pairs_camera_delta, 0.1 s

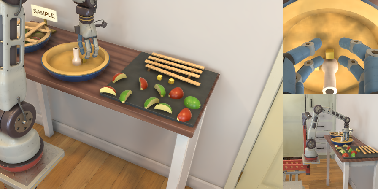R -237 -184 1268, -6 80 60, 52 54 -66, 28, tips 19 -22 146, 18 22 147, -18 22 147, -18 -22 147. Base. Camera 683, 7 -80 -60

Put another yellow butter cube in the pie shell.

position x=+26 y=-9 z=-20 rotation rx=+0.0 ry=-0.4 rz=-0.3 grip=+1 thumb thumb_x=+0 thumb_y=+1 thumb_z=+0 index index_x=+0 index_y=+1 index_z=+0 middle middle_x=+0 middle_y=+0 middle_z=+0 ring ring_x=+0 ring_y=-1 ring_z=+0 | base forward=+0 left=+0 turn_left=+0.0
